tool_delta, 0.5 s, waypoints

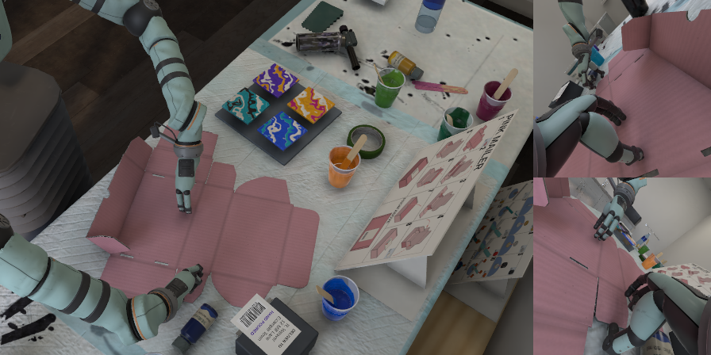R -112 1083 452, 15 97 19, 58 -24 78, 31, tips 12 9 91, 13 69 91, 5 36 62. L -136 1074 679, 0 100 0, -4 0 100, 48, tips 13 -8 105, 17 -69 105, 3 -69 105. Base. Camera 1089, 4 82 57, 100 -5 0

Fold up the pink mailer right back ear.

R502514479500501500498t500501500i499500500m500500500 L500501509501500500501t500500500i500499500m500499500 B500500500
